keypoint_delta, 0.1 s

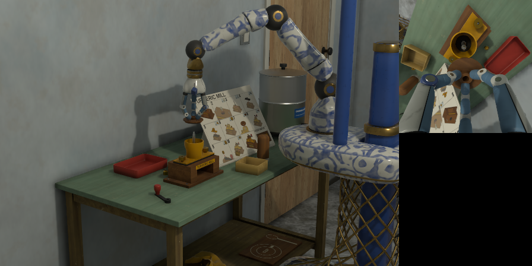R -23 516 2177, -3 100 3, -87 -4 49, 19, tips 0 -18 145, 15 9 146, -15 8 146. Base. Camera 750, 0 26 97, 100 0 0

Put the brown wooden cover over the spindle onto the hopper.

R501515497487500507512501492t500514493i480489488m520491488 B500500500
